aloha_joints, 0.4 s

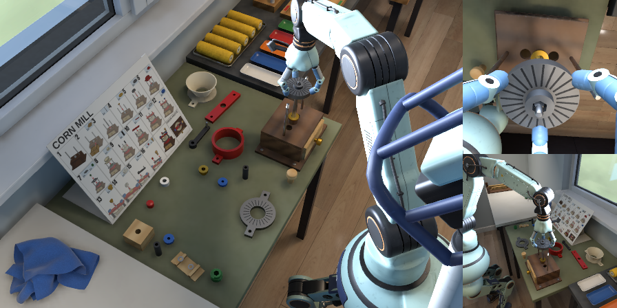R joints 67 20 91 10 66 67, 195 -460 238, -1 0 -100, -75 -66 1, 69, tips 0 -42 146, 37 21 146, -37 21 146. Torso joints 188. Base. Camera 277 570 1190, 7 -62 -78, -99 -11 0
[1.176, 0.343, 1.580, 0.177, 1.159, 1.177, 0.48, 0.000, -0.042, 0.146, 0.037, 0.021, 0.146, -0.037, 0.021, 0.146, 0.188, 0.000, 0.000, 0.000]

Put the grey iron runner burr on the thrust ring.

[1.162, 0.380, 1.650, 0.186, 1.050, 1.170, 0.38, 0.000, -0.012, 0.136, -0.001, -0.001, 0.129, 0.000, -0.001, 0.129, 0.188, 0.000, 0.000, 0.000]
